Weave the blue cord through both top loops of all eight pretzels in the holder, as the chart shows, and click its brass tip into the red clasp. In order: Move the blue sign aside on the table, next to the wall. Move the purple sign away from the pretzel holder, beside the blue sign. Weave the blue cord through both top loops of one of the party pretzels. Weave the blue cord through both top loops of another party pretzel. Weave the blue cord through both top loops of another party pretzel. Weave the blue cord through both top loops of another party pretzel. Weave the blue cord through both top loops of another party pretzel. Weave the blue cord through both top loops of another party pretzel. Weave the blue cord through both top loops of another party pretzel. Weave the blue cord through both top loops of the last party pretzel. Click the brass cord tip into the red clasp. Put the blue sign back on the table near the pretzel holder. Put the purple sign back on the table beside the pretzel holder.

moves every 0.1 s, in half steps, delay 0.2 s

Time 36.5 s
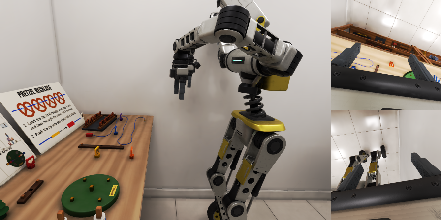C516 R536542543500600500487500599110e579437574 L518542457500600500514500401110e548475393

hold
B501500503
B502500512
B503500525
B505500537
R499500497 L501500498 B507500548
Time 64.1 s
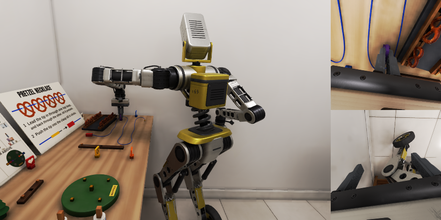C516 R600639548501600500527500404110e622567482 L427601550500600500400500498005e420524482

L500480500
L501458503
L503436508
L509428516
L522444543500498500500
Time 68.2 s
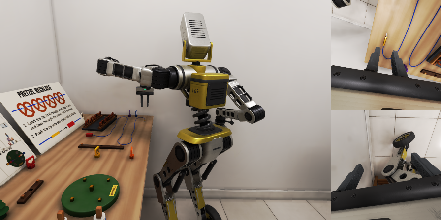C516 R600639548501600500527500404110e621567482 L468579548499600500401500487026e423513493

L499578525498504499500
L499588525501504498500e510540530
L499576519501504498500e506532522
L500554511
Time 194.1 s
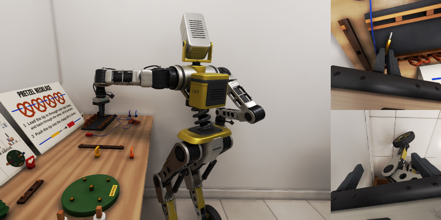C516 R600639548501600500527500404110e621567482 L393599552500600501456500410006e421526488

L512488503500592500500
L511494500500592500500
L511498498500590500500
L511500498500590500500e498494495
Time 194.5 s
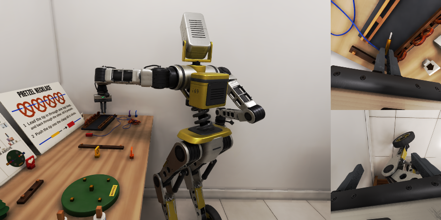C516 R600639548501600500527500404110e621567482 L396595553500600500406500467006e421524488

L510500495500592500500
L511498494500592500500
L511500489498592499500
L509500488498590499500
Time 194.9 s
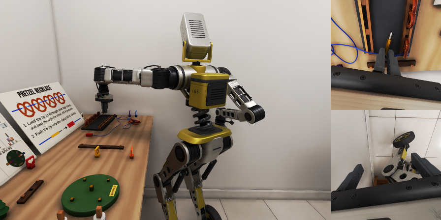C516 R600640548501600500527500404110e621567482 L398595553500600500403499526006e421524486

L506502490500590500500e497496486
L504504491500592500500e499494487
L500504489500592500500e498498489
L498508489500590500500
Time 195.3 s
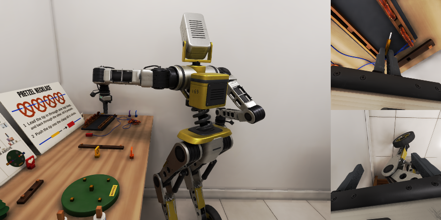C516 R600640548501600500527500404110e621567482 L400595550500600500450500586006e420524483

L497506492500566500500
L499504497500530500500
L500502500500508500500
hold
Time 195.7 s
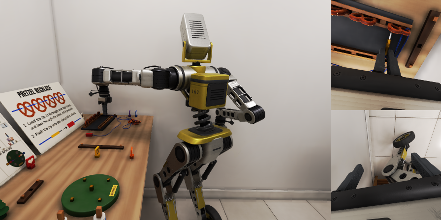C516 R600639548501600500527500404110e622567482 L400596549500600500503500600006e420525481

L500500500
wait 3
L495500502
L490498505
L484498502
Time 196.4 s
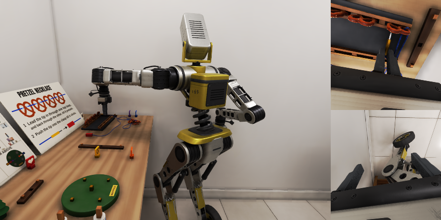C516 R600639548501600500527500404110e622567482 L400597549500600500504500600006e420525481

L478500500
L476500501
L473500502
L474500501
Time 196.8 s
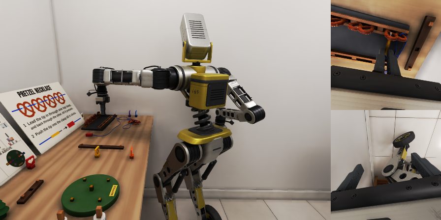C516 R600639548501600500527500404110e622567482 L396597549500600500504500600006e420525483

L477502499
L483502500
L489502500
hold
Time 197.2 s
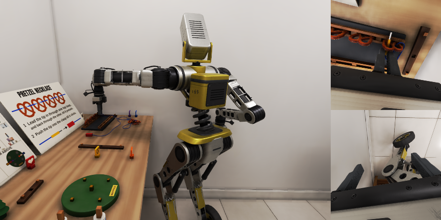C516 R600639548501600500527500404110e622567482 L390597549500600500504500600006e421526485

L497500501500500500511
L500500500
hold
hold
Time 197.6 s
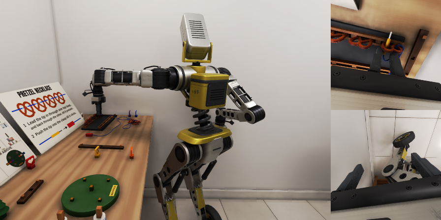C516 R600639548501600500527500404110e622567482 L389597549500600500504500600017e421526486

L500498500
L500484500
L502468501
L499462502
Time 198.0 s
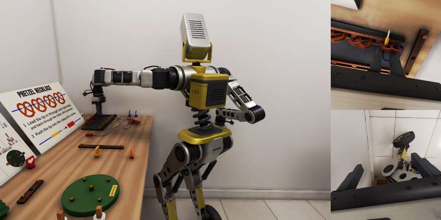C516 R600639548501600500527500404110e622567482 L390597549500600500504500600017e421526486

L492468499500500500507
L471480491
L453494484
L459506490
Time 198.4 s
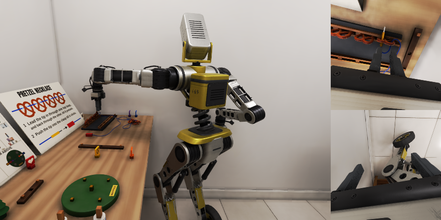C516 R600639548501600500527500404110e622567482 L388589549500600500504500600025e421524485

L475512499e505500521
L487522501
L496528500
L501522498
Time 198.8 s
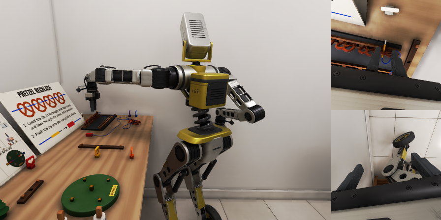C516 R600639548501600500527500404110e621567482 L381590547500600500504500600024e421524488

hold
hold
hold
L499506497500500500493
L500514496
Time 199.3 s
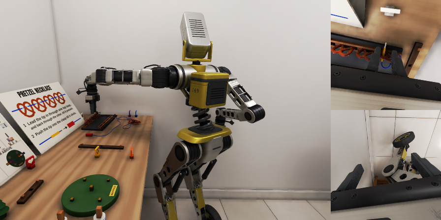C516 R600639548501600500527500404110e621566482 L381594547500600500504500600024e422526489

L500530496
L501538498
L500528500
L500512500500500500482
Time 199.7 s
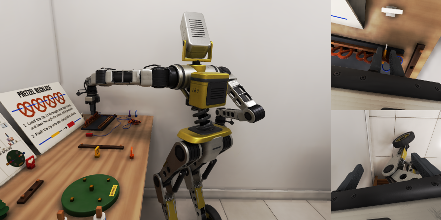C516 R600639548501600500527500404110e621566482 L380597546500600500504500600017e422527489

hold
hold
L500502500
L497502501
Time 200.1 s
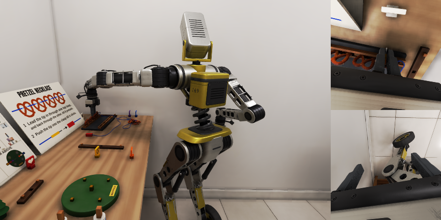C516 R600639548501600500527500404110e621566482 L380601546500600500504500600007e422529490

L489498502500500506500
L480496503500500515500
L471494502503500520500
L468488500502500522500
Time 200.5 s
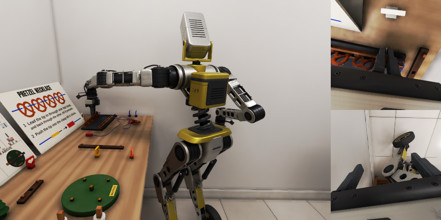C516 R600639548501600500527500404110e621566482 L379601546498600500504500600006e422529490

L478468502500500511500
L496444505501500498500
L509426504502500490500
L514414501501500487500
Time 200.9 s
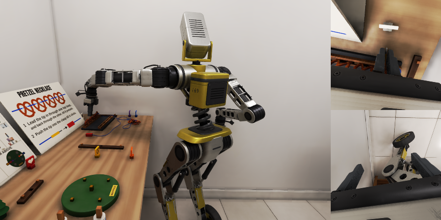C516 R600639548501600500527500404110e621566482 L374599546485599501504500600006e422527488

L519410501503500488500e498458493
L523410501503500493500
L538416496503500497500
L556428494504500501500
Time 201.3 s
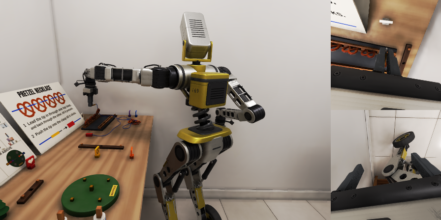C516 R600640548501600500527500404110e621567482 L376580547493600502504498600006e421520487

L573450490
L586468489
L592480489501500498500
L594484490e500490466
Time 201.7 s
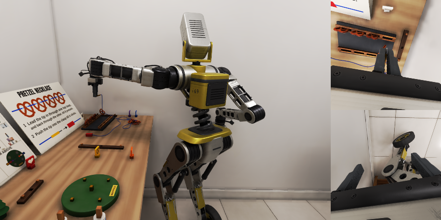C516 R600639548501600500527500404110e621567482 L388564546493600505504495600006e420514477

L595484488500500496500e501488475
L595486488e501494481
L595486488e501492486
L594486490500500496500
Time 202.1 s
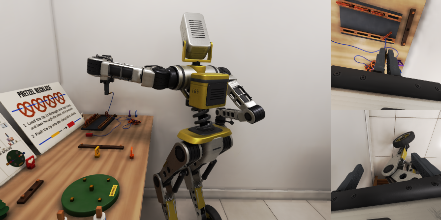C516 R600639548501600500527500404110e621567482 L408560544493600505504495600006e420512469

L583488490
L568488492
L540480496502502501500
L513470501504502501500
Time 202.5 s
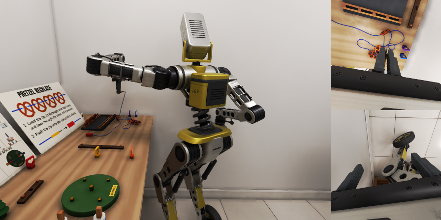C516 R600639548501600500527500404110e621567482 L426557542495600505504495600006e420510467

L501456503507500503500
L499446502510500506500
L499440502513500510500
L497440501513500511500
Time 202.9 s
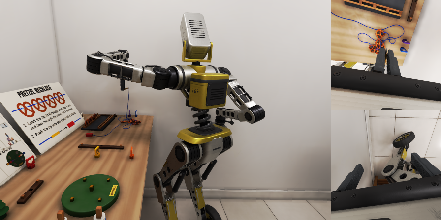C516 R600639548501600500527500404110e621567482 L433550541494599509504492600006e421508467

L497440501513500511500
L499440502515500510500e506480490
L499440502515500510500e507478488
L499440502515500510500
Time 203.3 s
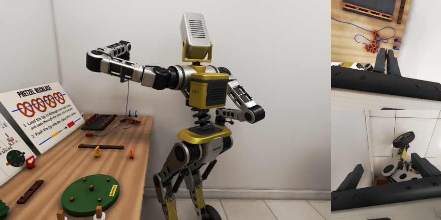C516 R600639548501600500527500404110e621567482 L432537541486597518506482598006e422505465

L499440502515500510500
L499440502515500510500
L499440502515500512500
L499440502515500512500
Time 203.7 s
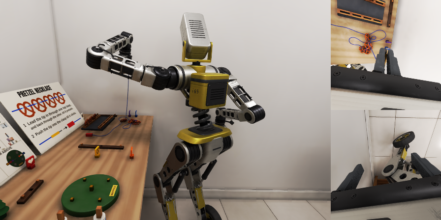C516 R600639548501600500527500404110e621567482 L432523542478593530507471596006e423501463

L499440502515500510500
L499440502513500510500
L500440500513500510500e509478495
L500440500515500510500
